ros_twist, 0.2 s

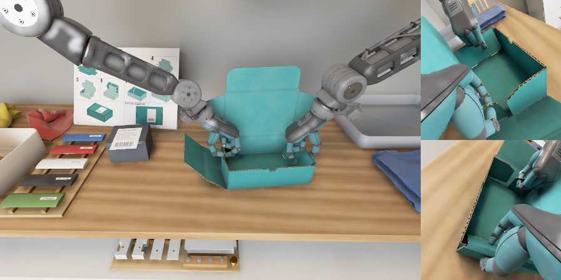R -62 -153 54, -5 -26 -96, 21 94 -26, 12, tips 16 28 123, 16 68 125, 6 44 70, -10 41 62. L -13 60 37, -9 0 -100, 1 100 0, 0, tips 18 -37 105, 19 -52 107, 6 -45 62, -10 -44 55. Base. Camera -566 145 471, 83 -6 -55, -8 -100 -1

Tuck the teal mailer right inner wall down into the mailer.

right_twist: {linear: {x: 0.001, y: -0.001, z: 0.002}, angular: {x: -0.02, y: 0.03, z: 0.01}}
right_gripper: {position: 0.000}
right_thumb: {thumb_x: 0.000, thumb_y: 0.004, thumb_z: 0.005}
right_index: {index_x: 0.000, index_y: 0.000, index_z: 0.000}
right_middle: {middle_x: 0.000, middle_y: 0.000, middle_z: 0.000}
right_ring: {ring_x: 0.000, ring_y: 0.000, ring_z: 0.000}
left_twist: {linear: {x: 0.000, y: 0.000, z: 0.000}, angular: {x: 0.00, y: 0.00, z: 0.00}}
left_gripper: {position: 0.000}
left_thumb: {thumb_x: 0.000, thumb_y: 0.000, thumb_z: 0.000}
left_index: {index_x: 0.000, index_y: 0.000, index_z: 0.000}
left_middle: {middle_x: 0.000, middle_y: 0.000, middle_z: 0.000}
left_ring: {ring_x: 0.000, ring_y: 0.000, ring_z: 0.000}
cmd_vel: {linear: {x: 0.000, y: 0.000}, angular: {z: 0.00}}
